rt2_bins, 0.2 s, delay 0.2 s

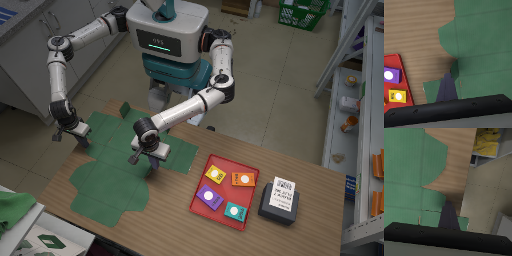R 585 -187 12, 0 -1 -100, -1 -100 1, 0. L 588 169 77, 0 0 -100, -1 -100 0, 0. Base. Camera 933 464 1004, -50 -20 -84, -36 93 -1

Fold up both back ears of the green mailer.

0 128 128 128 128 128 128 255 128 104 117 116 129 128 255 128 128 128
